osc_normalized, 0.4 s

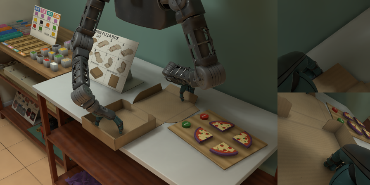R 320 68 876, 2 3 -100, -76 65 0, 96, tips 15 -10 123, 21 104 125, 4 104 125, -13 105 121. L -175 142 880, -6 1 -100, 100 -4 -6, 49, tips 15 -16 124, 21 -81 125, 4 -79 125, -13 -79 122. Base. Camera 1133 1084 1793, -62 -62 -49, -71 71 0

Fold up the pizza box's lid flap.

[0.000, 0.000, 0.000, 0.000, 0.000, 0.000, -1.00, 0.000, 0.000, 0.000, 0.000, 0.000, 0.000, 0.000, 0.000, 0.000, 0.000, 0.000, 0.000, 0.124, -0.005, 0.071, 0.014, 0.311, 0.001, 0.00, -0.002, 0.006, 0.005, 0.001, 0.012, 0.000, 0.000, 0.000, 0.000, 0.000, 0.000, 0.000, 0.000, 0.000, 0.000]
